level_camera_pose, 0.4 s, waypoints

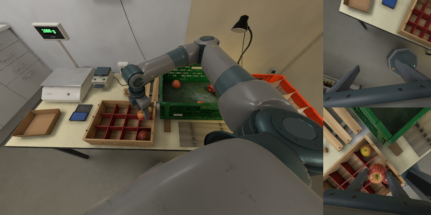R -103 520 326, 0 100 0, 63 0 -78, 67. L -540 332 -28, 0 100 0, 88 0 48, 128. Base. Head -29 55. Camera 680, 0 82 58, 100 0 0
R474630332500600500563500422067 L365583243500600500588500548128 B500500500 E500500

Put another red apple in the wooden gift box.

R475639332500600500563500422061 E500499
